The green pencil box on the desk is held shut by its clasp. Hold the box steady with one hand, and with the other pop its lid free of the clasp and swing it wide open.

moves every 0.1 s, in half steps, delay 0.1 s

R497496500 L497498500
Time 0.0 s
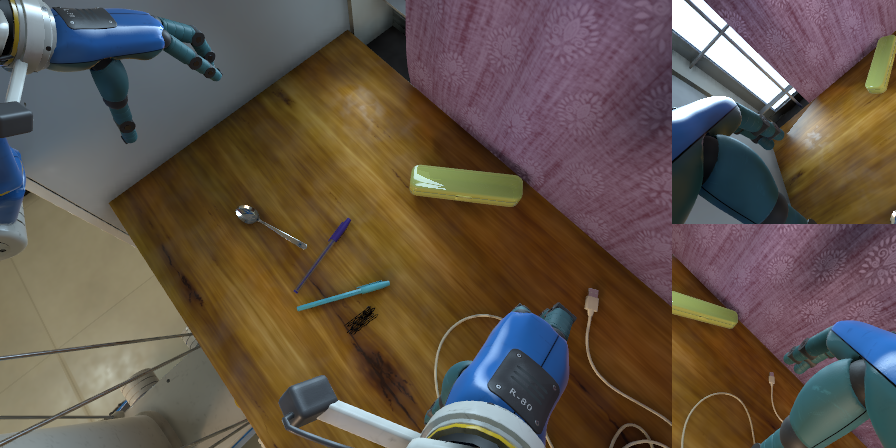C569 R521594248500600500572500569096t515488623i521606624m504606625e494551148 L443589318500600500428500431096t515512623i521394624m504394625e375605291

R497500500 L497502500
R497512500e500516500 L497512500e500514500
R497528500e500532500 L496528501e501530502
R497544500e500546500 L496544501e500546500
R498552501e498552501 L498554501e495550496
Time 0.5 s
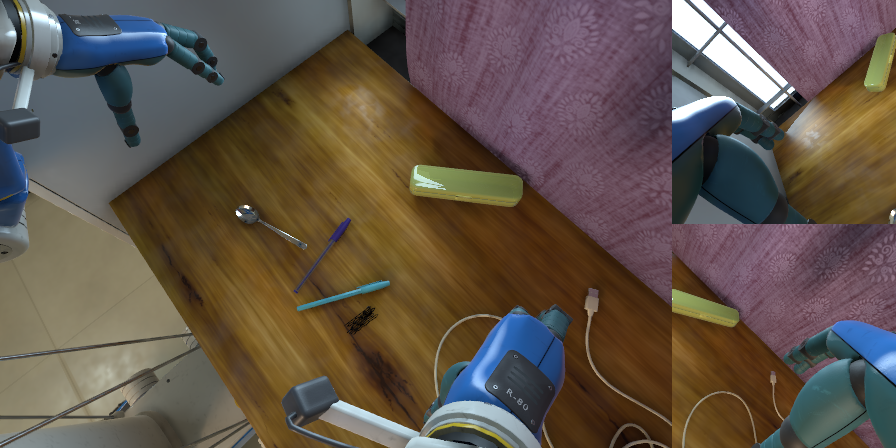C569 R521597248500600500572500569096t515488623i521606624m504606625e494556148 L442593318500600500428500431096t515512623i521394624m504394625e374610291

R497554500e498552501 L498554501e494550495
R496550501e498550501 L497550500e496548498
R497544500e500548500 L497544500e500546500
R497542500e500546500 L497542500e501546502
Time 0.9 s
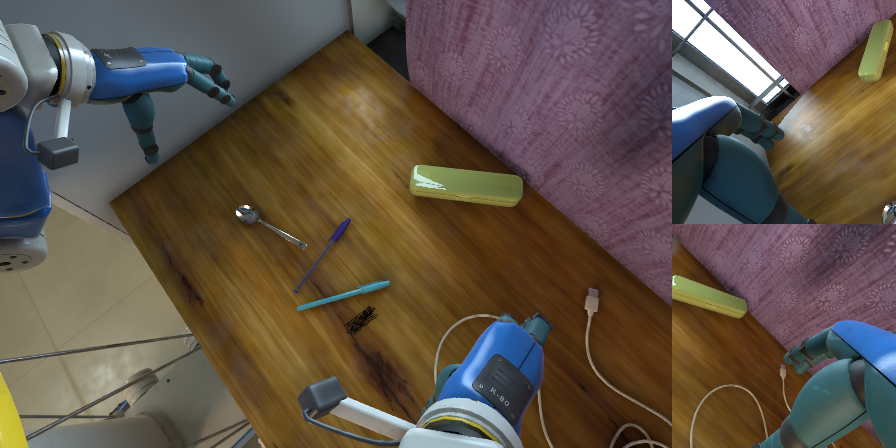C569 R521608248500600500572500569096t515488623i521606624m504606625e494565148 L443604318500600500428500431096t515512623i521394624m504394625e373619290

R497540500e500546500 L497542500e501546502
R497544500e500546500 L497544500e500548500
R498544501e501548502 L497546500e500548500
R497544500e501548502 L497546500e500548500
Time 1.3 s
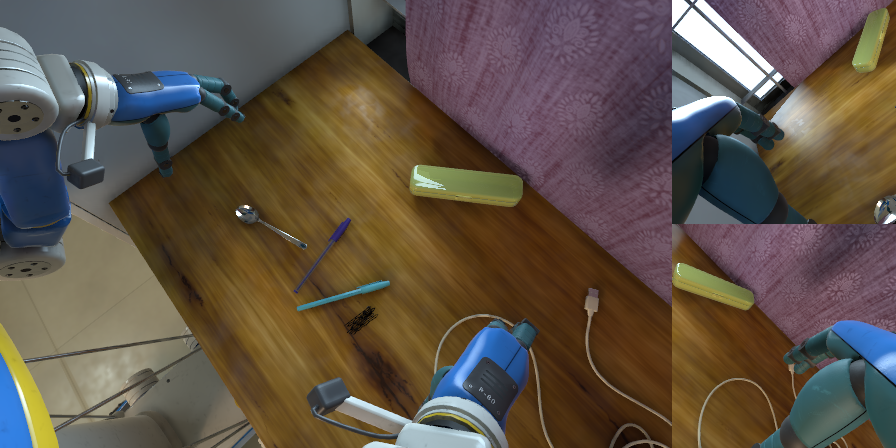C569 R521617248500600500572500569096t515488623i521606624m504606625e494574148 L443612318500600500428500431096t515512623i521394624m504394625e373628290

R497540500e500546500 L497544500e503546500
R497536500e502544499 L497538500e507546502
R497528500e503536500 L498526501e515540506
L498512501e512524506
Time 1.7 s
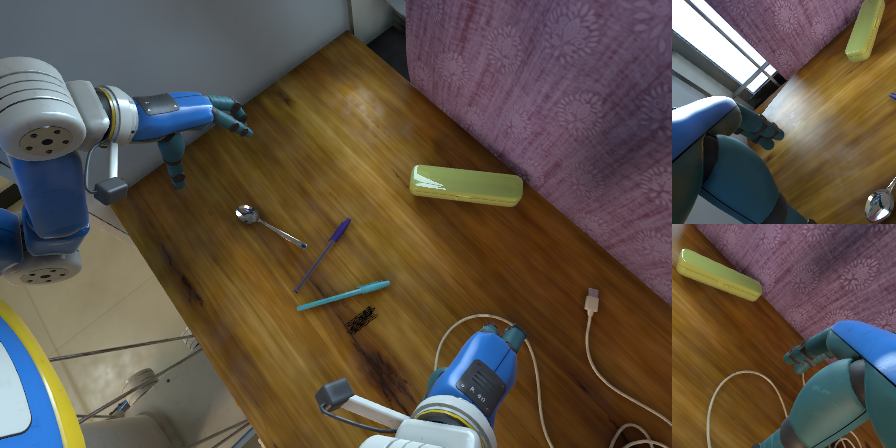C569 R521625248500600500572500569096t515488623i521606624m504606625e494582148 L443621318500600500428500431096t515512623i521394624m504394625e374637291

hold
hold
hold
hold
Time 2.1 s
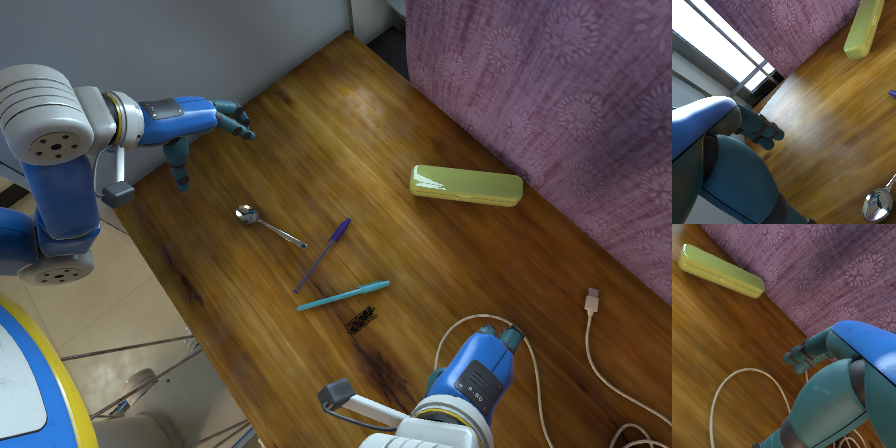C569 R521626248500600500572500569096t515488623i521606624m504606625e494583148 L443622318500600500428500431096t515512623i521394624m504394625e375638291

hold
R501498522506492501500t500511501i500489501m500488500 L521500502499494496500t500497501i500502501m500501500
R505496544510484503500 L550504503497488492500t500489503i500507502m500504501e523492510
R511496572516474505500t500513501i500487501m500488500 L585508503496480488500t500496501i500503501m500502500e539486518
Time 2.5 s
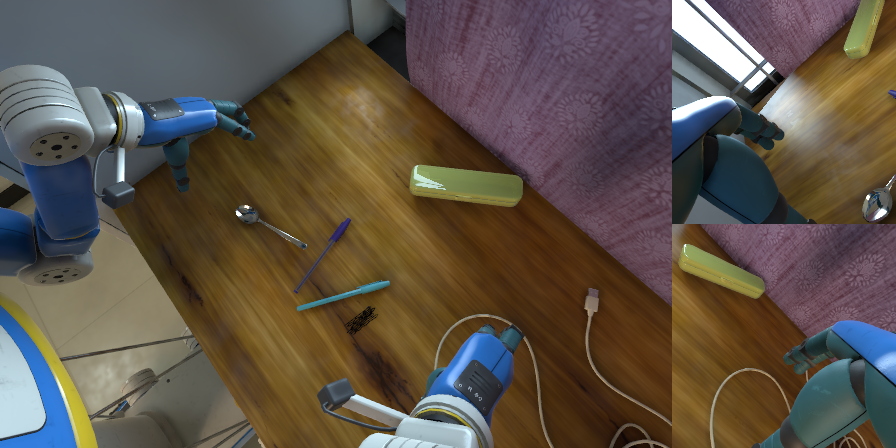C569 R521626250499600502570499571092t515493624i521599626m504600625e495585150 L445622318501600500429501429096t515511623i521395625m504394625e377637291

R516498588520468507500t500512500i500489500m500488500 L608514506495476486500t500501500i500501500m500502500e547482529
R516502598524464509500t500505501i500497500m500498500 L620516507495472484500i500498500e553476540
R516502601526464508500t501516500i500490500m500494500 L622518506495472484500t500503499e552468556
R516504598526464508500t500502500i500500499m500499500 L619520505495472484500i500499500e553462563
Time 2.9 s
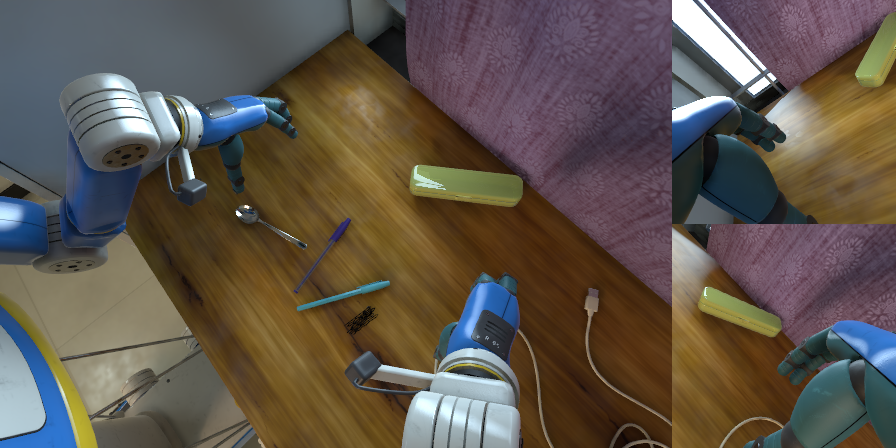C569 R524626267492599514554493584069t515505625i521589626m504590625e500591160 L466625319509600497442503419096t515509624i521397625m504397625e386633299

R516508598525464506500t500515499i500491500m500493500 L618522506494472482500e555456559
R516512598523464508500t499496500i500501500m500497500 L618526506494472482500e558450554
R518516600526464508500t500497500 L618528506494472482500e563444547
R516520598526464508500 L616534505494472482500e567440539
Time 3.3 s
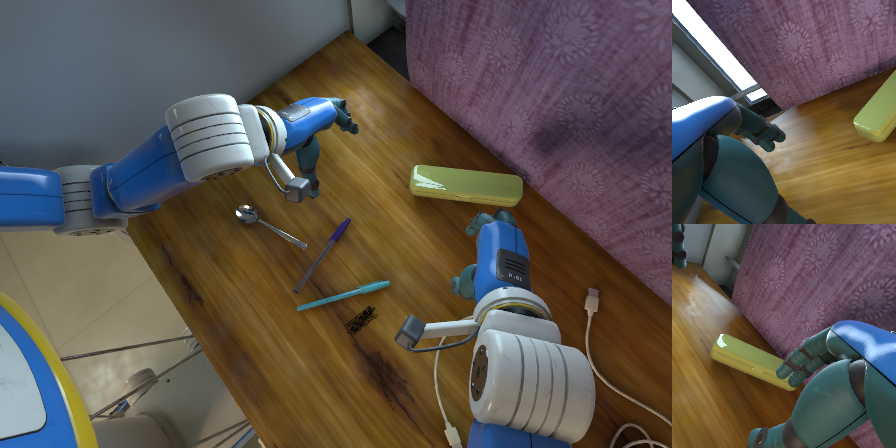C569 R528628287482595526534481592055t515514625i521583626m504585625e503598176 L489630320520598496458505409096t515509624i521397625m504397625e398624309

R516526594525466506500 L614538504494472482500e570436530
R514526585522468506500 L602540506495474484500e567442512
R513528573519472506500 L586538505496478485500e561454491
R508522557515478504500 L564530502496484488500e549464485
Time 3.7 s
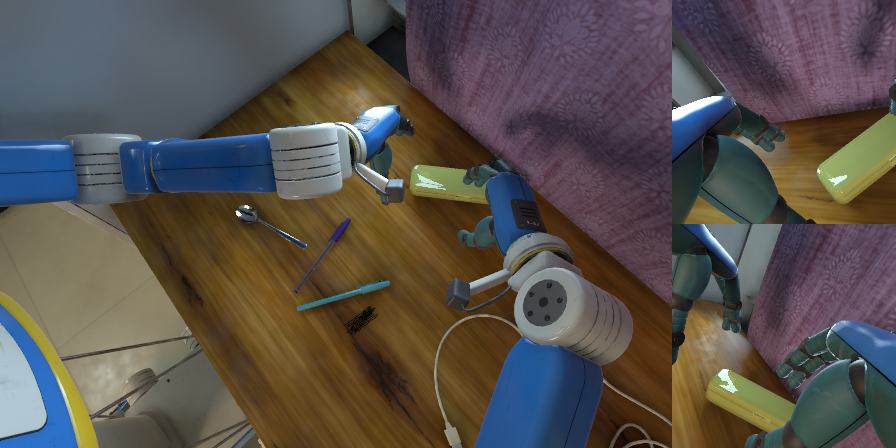C569 R531634304470589535514468594061t515509625i521585626m504585625e503605196 L511638321530596498475505403096t515509624i521397625m504397625e411613312

R503518538511484502500 L544522499498488491500e536468491
R500508520 L522510499e522478499
L507502500
L500496500499500498500
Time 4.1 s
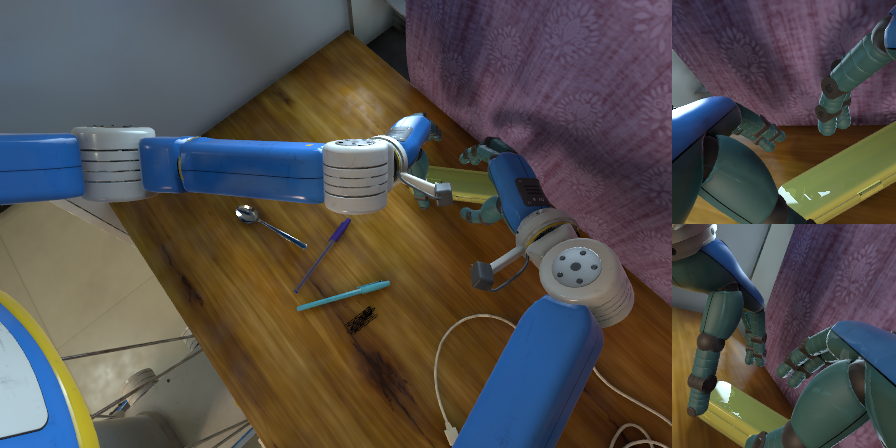C569 R532637311465586538506462592061t515509625i521585626m504585625e502606205 L519642322534594499482505402096t515509624i521397625m504397625e415609311

L497496500
hold
hold
hold
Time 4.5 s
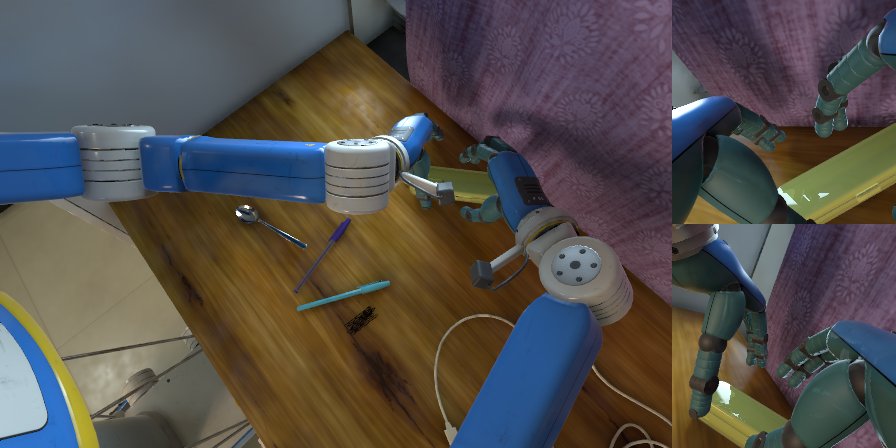C569 R532637311466586538506462592061t515509625i521585626m504585625e502606204 L519642322534594499482505402096t515509624i521397625m504397625e415609311

R496494498 L496496501
hold
hold
L496496501
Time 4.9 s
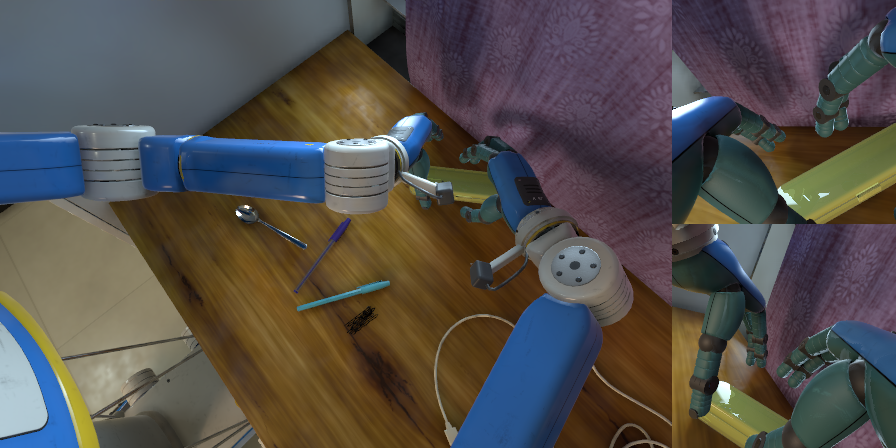C569 R532637311466586538506462592061t515509625i521585626m504585625e502606204 L519642322534594499482505402096t515509624i521397625m504397625e415609311

hold
L497496500
L497504500t500486501i500511500m500511500
R496500501 L499518498
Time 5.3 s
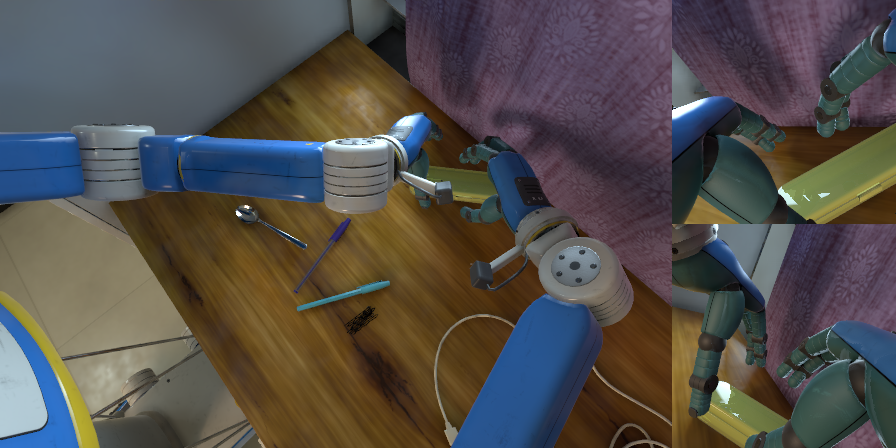C569 R532637311466586538506462592061t515509625i521585626m504585625e502606204 L519642322534594499482505402096t515509624i521397625m504397625e415609311

R496502501 L498534497t500487500i500511500m500511500e499502496
R496506501 L498542497502500499500t500491500i500510500m500512500e500498503
R498506501 L497540500502498499500t500489500i500512500m500512500e499496506
R498508501 L498532501t500487500i500511500m500512500e501498502
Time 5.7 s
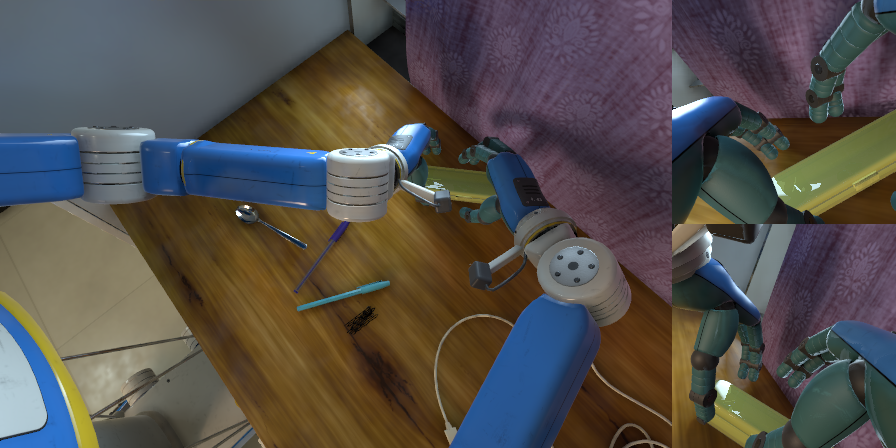C569 R532638311466586538506462592061t515509625i521585626m504585625e502606204 L519649321534594499482506402065t515493625i521413626m504413626e415609311

R498508501 L498520501i500511500m500512500
R496508501 L497510500t500491500i500512500m500512500
R496508501 Lt500491500i500511500m500511500
R496508501 Lt500502500i500502500m500501500
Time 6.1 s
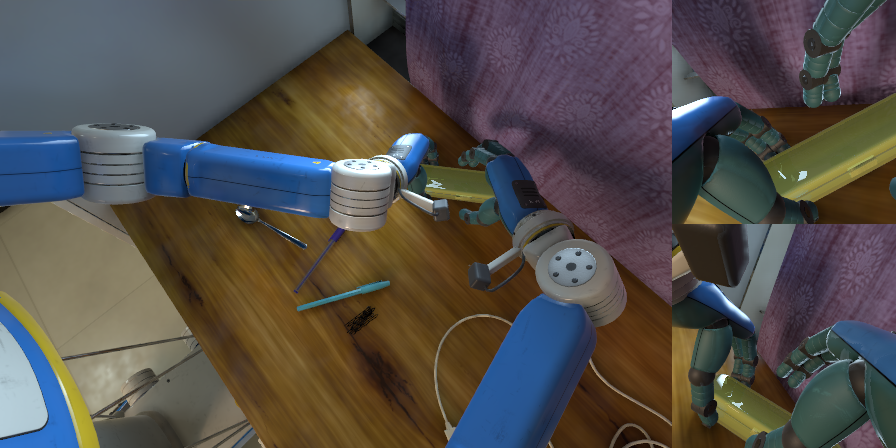C569 R532640312466586538506462592061t515509625i521585626m504585625e501607205 L519653321535594500483506402041t516482625i521426626m504426626e415609311

R498508501 Lt500488497i500508498m500503498
R498508501 Lt501473492i499516495m500507496
R498508501 Lt503463488i499523493m500511496
R498508501
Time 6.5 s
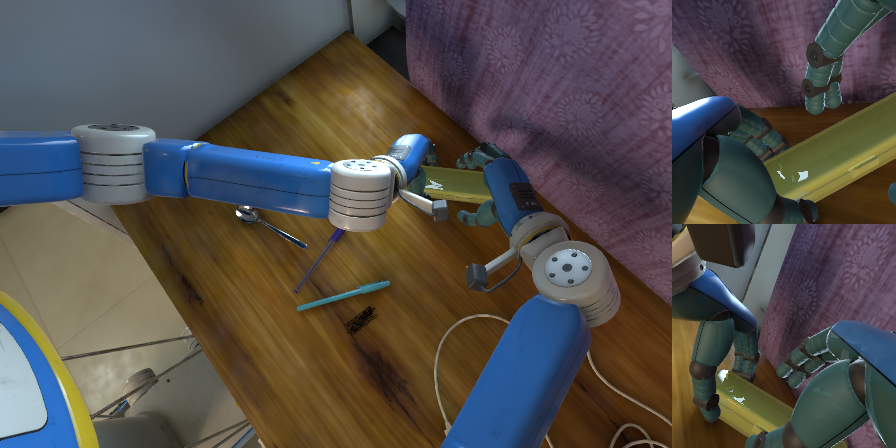C569 R532642312466586538506462592061t515509625i521585626m504585625e501608206 L519653321535594499483506402038t515481624i521428625m504427625e415610311

R498508501 Lt503464488i499524492m500513496
R497508502
R497508502
R498508501
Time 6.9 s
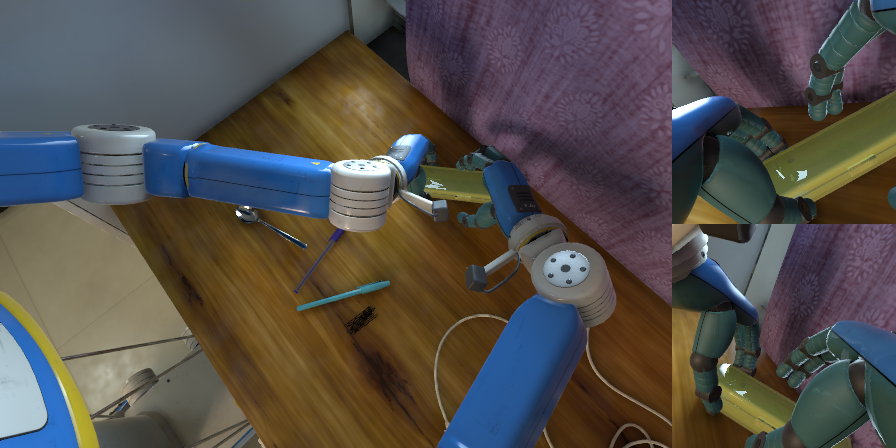C569 R532644312466586538506462592061t515509625i521585626m504585625e500608207 L519653321535594499483506402038t515480624i520428625m504428625e415610311

R497508500
R497508500500498500500
R496508501 L496498498
R492508503 L491498494
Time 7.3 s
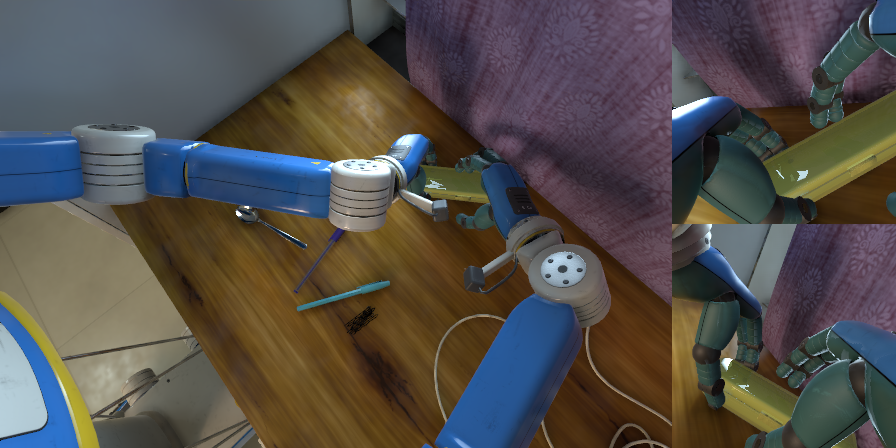C569 R532647312465586537506462592061t515509625i521585626m504585625e499609208 L519653321535594499483506402038t515480624i520428625m503428625e414610311

R486508505 L484498489
R481508504 L478498484
R478506504 L476498481
R480504503 L476498481
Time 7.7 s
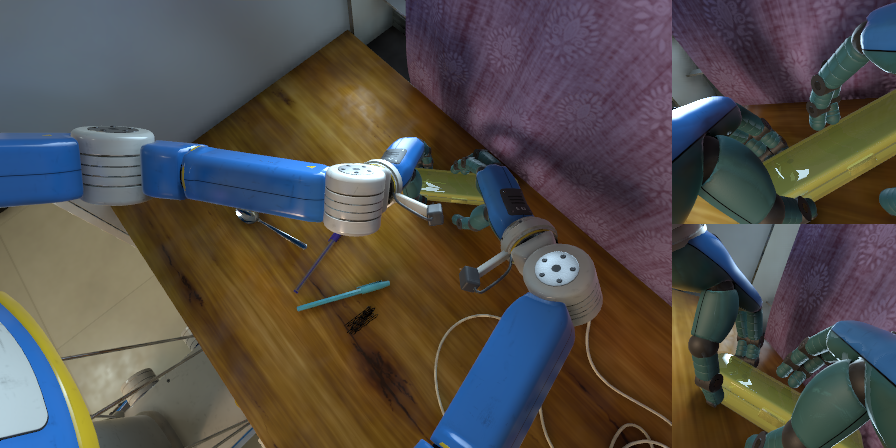C569 R529649313465586537505462592061t515509625i521585626m504585625e498610208 L516653319535594499483506402038t516480624i520428625m503428625e412612311

R484502502 L481498484
R490500503 L487498490
R493502500
hold
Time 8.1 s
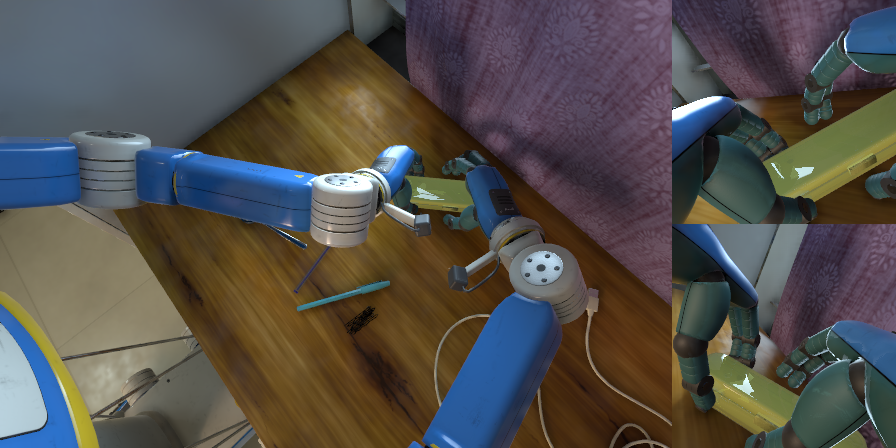C569 R527650314465586537505462592061t515509625i521585626m504585625e498611207 L513653317535594499483506402038t516480624i520428625m503428625e410614311

L497498500
R497498500
Rt500498500
R498498501t500498499 Lt501464488
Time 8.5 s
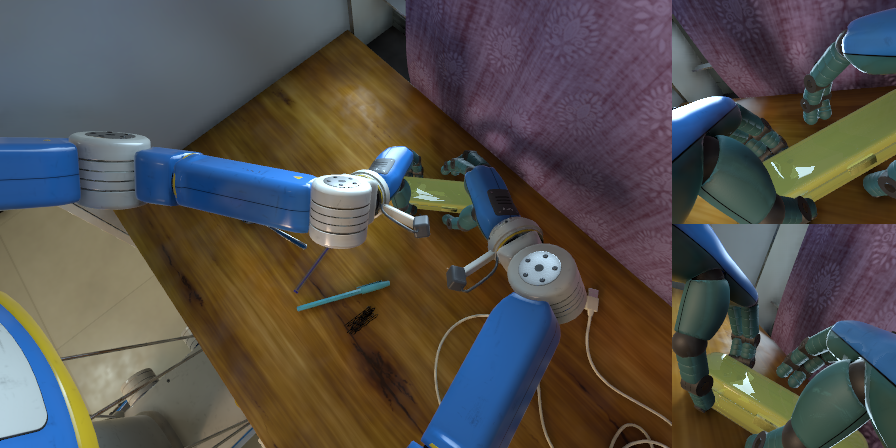C569 R527650313465586537505462592061t515510625i521585626m504585625e498611207 L513653316535594499483506402038t516480624i520428625m503428625e410614311

R498500507500498500500
R498502514500496500500
R499502518t499498500 L498500501
R499502518 L498502501
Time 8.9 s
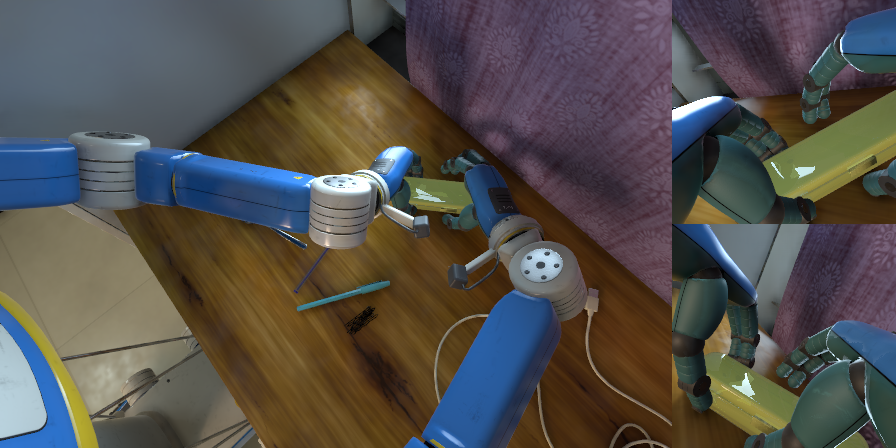C569 R527650315464586537504462593062t516508624i521585626m504585625e498610210 L513653316535594499483506402038t515480624i520428625m503428625e410614311

R498500514
R497500510t497501500
R499496508t497503500
R498492507t497505500
